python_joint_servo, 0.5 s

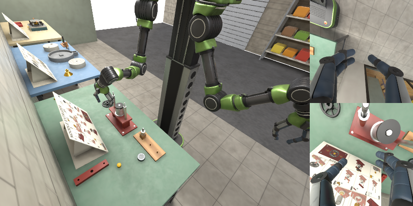R joints -25 9 104 -42 -105 -108, 504 -101 213, 0 0 -100, -48 88 0, 68, tips 0 -43 146, 12 42 146, -12 42 147. L joints 88 25 113 -11 -99 -168, 83 743 381, 0 0 -100, -26 97 0, 30, tips 0 24 146, 12 -23 147, -12 -23 147. Torso joints 717. Base. Camera 778 617 856, -55 -52 -65, -74 67 9
right.servo_j([-0.432, 0.165, 1.816, -0.725, -1.836, -1.892])
right.gripper.move(0.068)
right.move_thumb(0.000, -0.043, 0.146)
right.move_index(0.012, 0.042, 0.146)
right.move_middle(-0.012, 0.042, 0.147)
left.servo_j([1.529, 0.440, 1.969, -0.192, -1.726, -2.935])
left.gripper.move(0.030)
left.move_thumb(0.000, 0.024, 0.146)
left.move_index(0.012, -0.023, 0.147)
left.move_middle(-0.012, -0.023, 0.147)
torso.move(0.717)
base.move(0.000, 0.000, 0.000)

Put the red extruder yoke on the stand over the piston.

right.servo_j([-0.433, 0.167, 1.812, -0.725, -1.835, -1.891])
right.move_thumb(0.000, -0.044, 0.146)
right.move_index(0.012, 0.043, 0.147)
right.move_middle(-0.012, 0.042, 0.146)
left.servo_j([1.528, 0.441, 1.965, -0.193, -1.724, -2.934])
left.move_thumb(0.000, 0.025, 0.146)
left.move_index(0.012, -0.023, 0.146)
left.move_middle(-0.012, -0.023, 0.146)
base.move(0.042, 0.011, 0.151)
